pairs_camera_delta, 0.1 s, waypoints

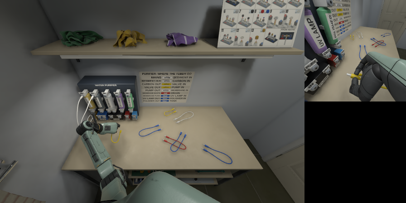R -322 209 868, -20 28 94, 98 4 20, 1, tips 22 41 128, 25 67 130, 8 55 76, -14 52 67. Base. Head -63 43. Camera 885, 0 -73 -68

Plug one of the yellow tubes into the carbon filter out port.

position x=-30 y=-73 z=-47 rotation rx=+1.6 ry=-6.5 rz=+3.0 grip=-1 thumb thumb_x=+2 thumb_y=+12 thumb_z=-5 index index_x=+3 index_y=-11 index_z=-7 middle middle_x=+0 middle_y=+0 middle_z=+0 ring ring_x=+0 ring_y=+0 ring_z=+0 | base forward=+0 left=+0 turn_left=+0.0 | head pan=+0.1 tilt=+0.0
